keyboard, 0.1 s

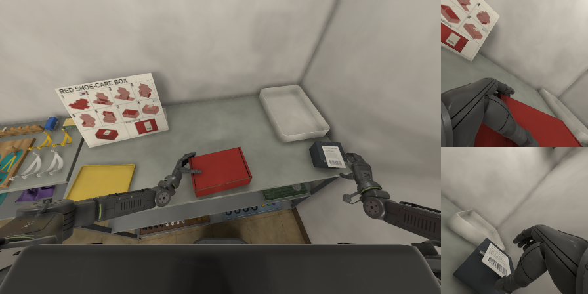R 514 597 310, 5 74 67, 6 -67 74, 70, tips 13 -2 104, 17 80 105, 3 80 105, -10 81 102, -23 80 90. L -108 629 341, 91 17 37, 37 0 -93, 81, tips 16 12 103, 18 -88 105, 3 -90 105, -10 -90 102, -23 -81 88. Base. Head 0 56. Camera 713, 0 83 56, 100 0 0

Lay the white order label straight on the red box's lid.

R> x1 L> x8
